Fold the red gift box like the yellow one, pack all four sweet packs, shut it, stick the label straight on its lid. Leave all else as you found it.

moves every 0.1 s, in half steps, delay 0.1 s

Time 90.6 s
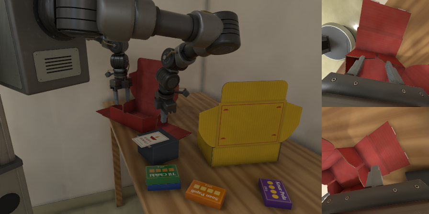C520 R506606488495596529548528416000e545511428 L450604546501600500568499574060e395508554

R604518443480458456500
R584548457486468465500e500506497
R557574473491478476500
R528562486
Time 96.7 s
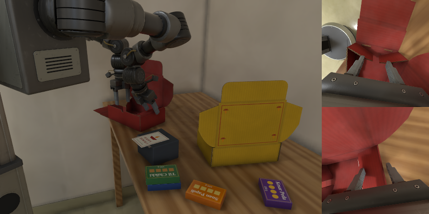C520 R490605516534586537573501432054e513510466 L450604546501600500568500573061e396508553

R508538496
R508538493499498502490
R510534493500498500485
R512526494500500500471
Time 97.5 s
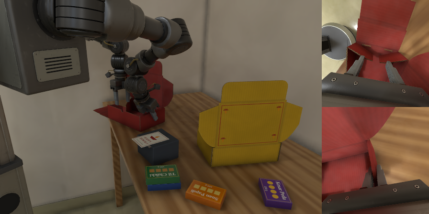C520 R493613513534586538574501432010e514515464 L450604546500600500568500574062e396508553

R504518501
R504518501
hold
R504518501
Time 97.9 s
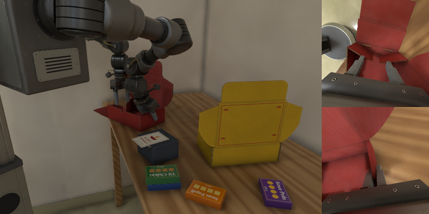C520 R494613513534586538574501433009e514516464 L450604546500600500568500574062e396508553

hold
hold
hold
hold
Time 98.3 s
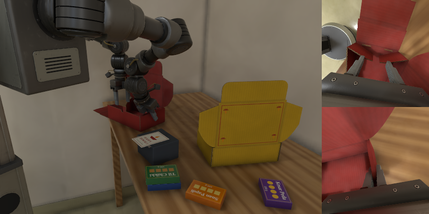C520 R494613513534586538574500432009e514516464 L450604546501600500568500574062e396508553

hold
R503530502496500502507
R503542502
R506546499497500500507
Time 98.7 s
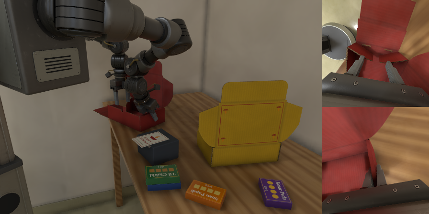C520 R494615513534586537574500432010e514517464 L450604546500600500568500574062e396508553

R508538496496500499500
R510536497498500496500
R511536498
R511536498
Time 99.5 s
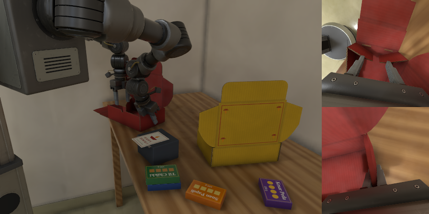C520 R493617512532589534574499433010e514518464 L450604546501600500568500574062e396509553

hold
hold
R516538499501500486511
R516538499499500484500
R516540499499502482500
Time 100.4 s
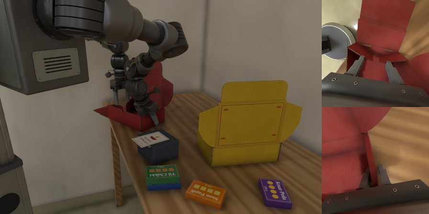C520 R493618512534589529575493434022e511518466 L450604546500600500568500574062e396509553

R506500509515504493500 L469474542500504500460
R506482509517504497500 L452470562504520498460
R506470509518502499500 L440480565507538500465
R505474504 L442498559512556501500
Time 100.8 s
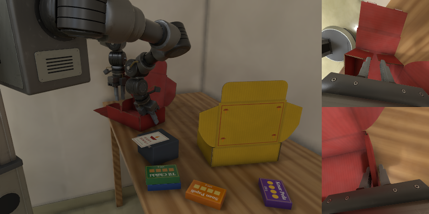C520 R493616513533589532574497433021e513517464 L444600553500600500571500570020e389505556

R503488500507502498490 L452508549513566499500
R501502498501502498490e494496505 L458514544514572501500
R500506500501500498490 L460516545513572502500
R500504500501500498494 L461516546514572501500
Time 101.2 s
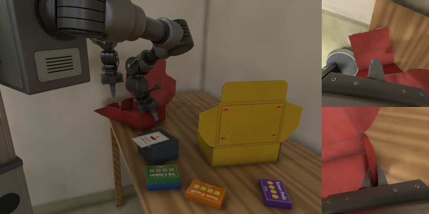C520 R494613513533587537573500432012e515516464 L434601564502600508594496534000e380502560

R500504500501500498494 L461516543513572499500e456490510
L462514542513574499500e457488508
R500500500500500500500 L463516540514572501500e450500508
L464520543514572501500e439516505
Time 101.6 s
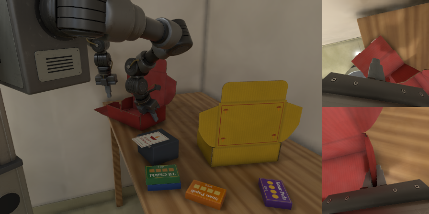C520 R494614513534586537574500432009e514516464 L426604573507599515599495484000e371499561

L463528540513570499500e435530504
L466548540512560501500e446544500
L471574526509544502500e475556497
R500498500502500501500 L485554517506524499500
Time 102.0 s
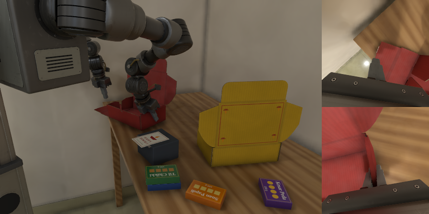C520 R494614513534587537574499432009e514516464 L419610581515597518580499440000e360505562

L495524506
hold
hold
hold
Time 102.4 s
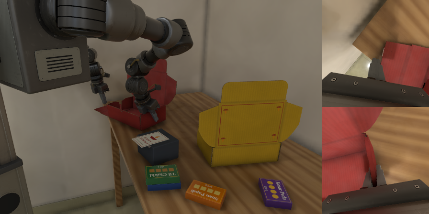C520 R494614513534587537574500432009e514516464 L417617583517597519574500432000e358509562

hold
hold
R498500496 L501498498
L501498496
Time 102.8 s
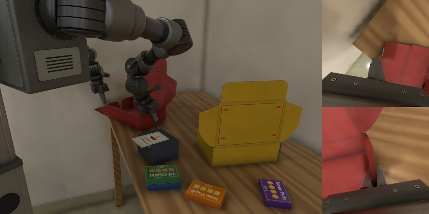C520 R494614513534587537574500432009e514516464 L417617583517597519574500432000e358509562

hold
hold
hold
L510460490497488500540
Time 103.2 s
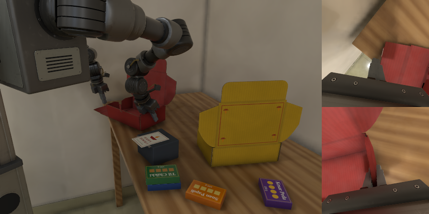C520 R494614513534587537574500432009e514516464 L417617583517597519574500432000e358509562

L520422480494472501540
L531420468490450500540
L532452459487436501540
L536474457486428499536
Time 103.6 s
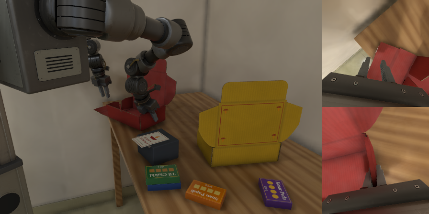C520 R494614512534586537574500432009e514516464 L421605578513598518588497452038e360503562

L534482460487426501500e551498495
L534484460486426499500e556498494
L535482459486426499500
L535484456486426499500
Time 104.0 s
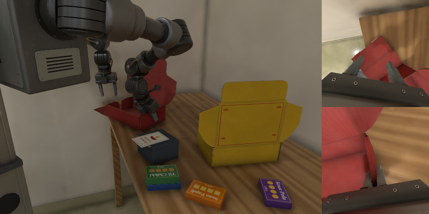C520 R494614513534587537574500432009e514516464 L428601570505599513600494501066e370503561

R500498500500500500505 L536486454484426501500
L538488456484426501500
L543490452487428501500e547502487
L554502443490438500500e560498482
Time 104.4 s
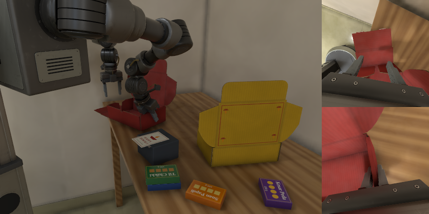C520 R494614513534587537574500432014e514516464 L435598561501600504586497551066e378505560

L562516436490452500500
L544524453494472501500
R498500499 L520526480
R497500500 L503520500
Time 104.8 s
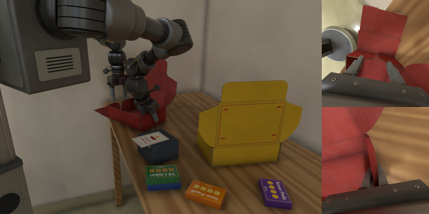C520 R494614512534587537574500432014e514516464 L445601551499600499568501573066e390507556

L496518502500500497494
L499514502
L499520502500500500486
L499520502
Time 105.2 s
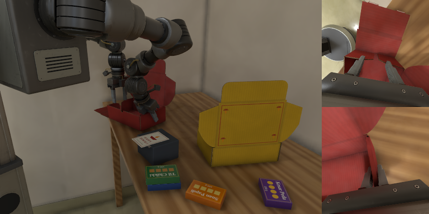C520 R493614512534587537574500432014e514516464 L445604551501600500568500574054e390509556

R499500502500500500493 L499516502
R499502502500500500493
R499504502500500500493 L499516502
R499506502
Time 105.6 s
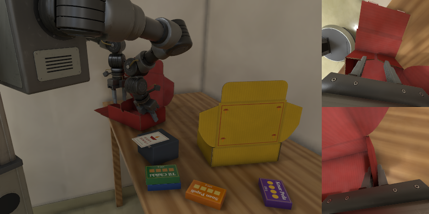C520 R494614512535586537573499432009e514516464 L445604551501600500568500574050e390510555

R496506505
hold
hold
L496516502
hold
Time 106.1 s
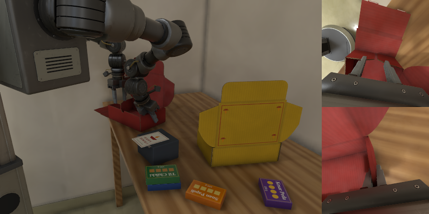C520 R494615512534586537573499432009e514517464 L446604551501600500568499574050e390510555

hold
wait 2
R499512504
R502524501
R504530498497502500500
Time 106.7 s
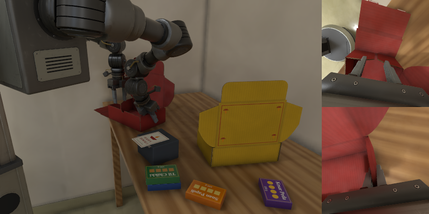C520 R494615512534586537573500432009e514517464 L446604551501600500568499574050e390510555

R506536495496500499500
R509538494497500498500
R509538494 L499516502
R509538494498500496500
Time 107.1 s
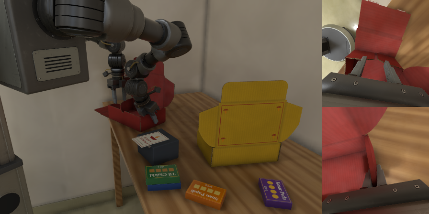C520 R494616512534587536573499432010e514518464 L445604551501600500567499574051e390510555

R509538494
R512540494496500495500
R512542494
hold
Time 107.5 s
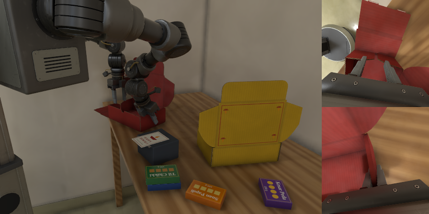C520 R494617512534588535573499432010e514518464 L445604552501600500567499574051e391510555

R512540494499500492500
hold
hold
R514540495498502489511
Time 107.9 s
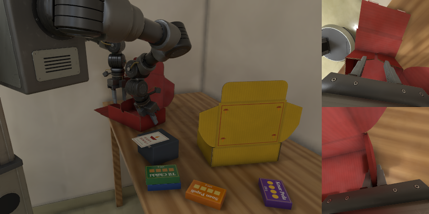C520 R494617511533588534573498432010e514518464 L445604552501600500567499574051e391510555

R515540493496502485515
R515540493493502482500
R514538495493500480500
R513536499497500478500
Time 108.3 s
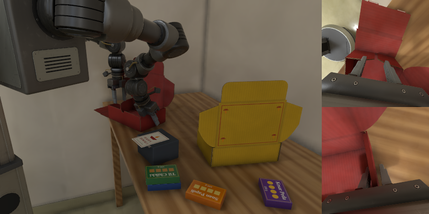C520 R494618510536589528573492432025e512519465 L445604551501600500567499574051e391510555

R513532499499500477500
R510532503 L499516502
hold
R509532504508502486500
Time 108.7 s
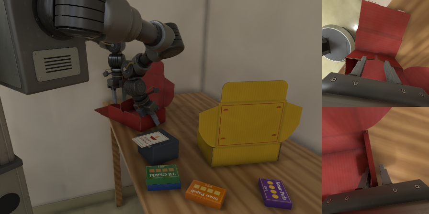C520 R494618510539589524574485434025e508519467 L445604551501600500567499574051e391510555

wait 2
R504516508513502492500
R502500511520504497500
R501488513522504501500
R499482512520502503497
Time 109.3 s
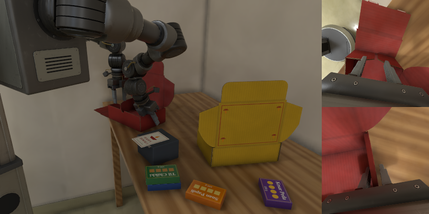C520 R494617511537588530573492433025e511518466 L445604551501600500568500574050e390510555

R500480507516502505500 L499516502
R499482504511502506500
hold
R502498504
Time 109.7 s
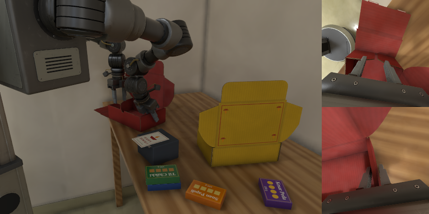C520 R493613512534587536573500432022e514517464 L445604551501600500568500574050e390510555

hold
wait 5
R502506504
hold
hold
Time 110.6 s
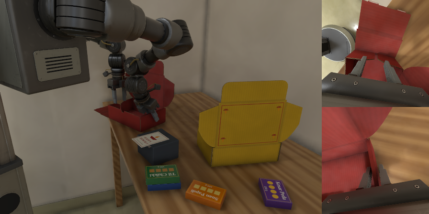C520 R494613512534587536573500431022e515516463 L445604551501600500568500574050e390510555

hold
R502502501502500501495 L502494501499502502490
R502502501500500500479 L499474504499506502460
R502504501500500500500 L478468526503522500460
R499502502 L450478550507538500460
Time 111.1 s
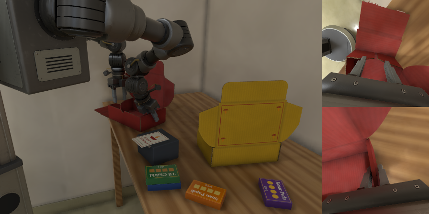C520 R494614512534587536573500431011e515517463 L445602552500600499569501573050e391508556

L439498559512556501465
L450508555513566499500e459478515
Re496494505 L458514546513572499500
L462514544514572501500
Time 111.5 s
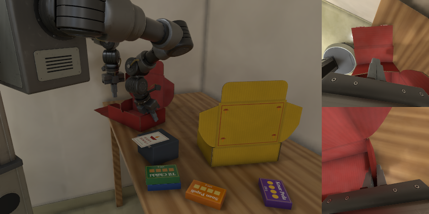C520 R494614512534587536573500431009e515516463 L435601563501600507592496539000e379502560

R500502500 L462514542514572501500
R501502498 L464514543514572501500
L464516543512572501500
L466516542514572501500
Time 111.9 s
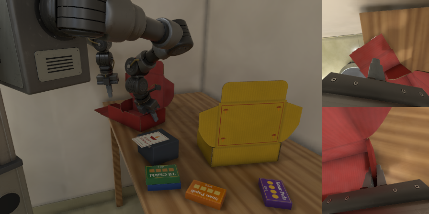C520 R494614512534587537573500432009e515516464 L427603572507599515599495489000e371501561

L465520541514572501500
L463526540514570501500e445516504
L467550535510560500500e457536501
L473570530507544500500
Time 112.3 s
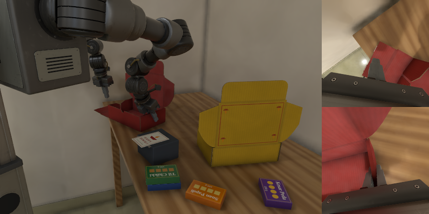C520 R494614512534587537573500432009e515516464 L421607579513597518586498448000e363502562

L485554517504524501500
L495524506503510500500
hold
hold
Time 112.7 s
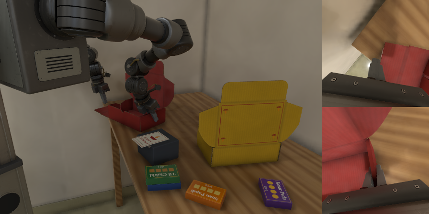C520 R494614512534587536573500432009e514516464 L418617583517597519573501432000e360508562

hold
hold
L501516498
L505528496
L508526493
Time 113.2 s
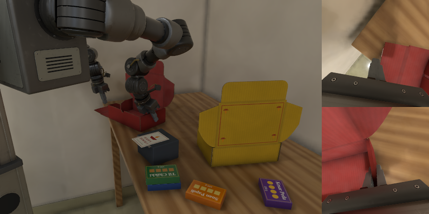C520 R494614512534587537573500432009e515516464 L418618583517597519573500432000e360509562

L509510494
L508502493
L508500493
L510490490
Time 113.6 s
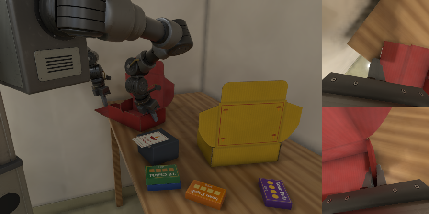C520 R494614512534587537573500432009e514516464 L419621582517597519573501432000e362511561

L512476491
L518458486
L524448478
L534444468
